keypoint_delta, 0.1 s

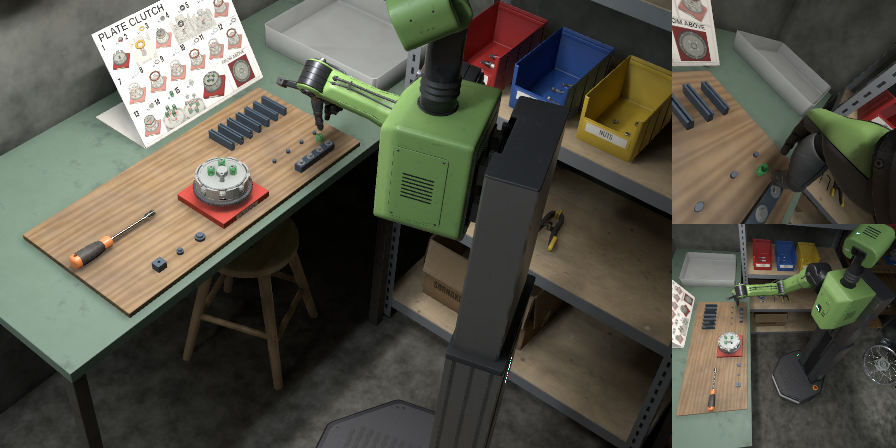R 22 1386 1830, 0 100 0, 37 0 93, 15, tips 15 26 124, 15 68 125, 6 44 74, -10 41 66. Base. Camera 2317, 3 69 73, 100 -4 0

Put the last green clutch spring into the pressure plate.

R500502500499501500499501500t500500500i500500500m500500500r500500500 B500500500
